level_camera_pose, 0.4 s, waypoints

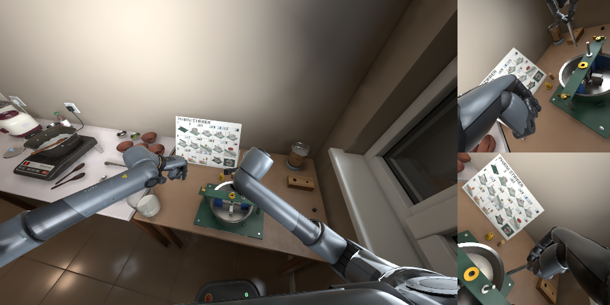R 88 511 391, 13 99 6, 1 -6 100, 0, tips 18 40 123, 24 52 123, 6 57 125, -14 43 56. L -203 550 388, 1 100 0, -59 0 -81, 0, tips 24 -44 81, 23 -47 123, 6 -43 75, -13 -40 67. Base. Head -4 46. Camera 799, 0 72 70, 100 0 0
R522628348513599506501494600000t500500500i500500500m500500500r500500500 L449638347501600500441500419000t500500500i500500500m500500500r500500500 B500500500 E500500

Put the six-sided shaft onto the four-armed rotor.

R504629339513599506501494600000t500516493i500495498m500488494r500499501 L449638347501600500441501419001 E496497
